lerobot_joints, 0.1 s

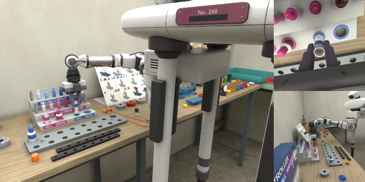R joints 42 102 -85 105 -77 92 -110, 716 95 938, 0 0 -100, -12 -99 0, 21. Torso joints 587. Base. Camera -190 576 1292, 67 -69 -28, -72 -69 0
{"j1.pos": 42.4, "j2.pos": 101.5, "j3.pos": -85.0, "j4.pos": 104.9, "j5.pos": -77.3, "j6.pos": 91.8, "j7.pos": -109.8, "grip.pos": 19, "t1.pos": 587.2, "forward.pos": 0.0, "left.pos": 0.0, "turn_left.pos": 0.0}

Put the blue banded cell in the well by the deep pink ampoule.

{"j1.pos": 42.4, "j2.pos": 101.4, "j3.pos": -85.2, "j4.pos": 105.0, "j5.pos": -77.5, "j6.pos": 91.6, "j7.pos": -109.7, "grip.pos": 16, "t1.pos": 587.2, "forward.pos": -0.2, "left.pos": 0.1, "turn_left.pos": 0.0}
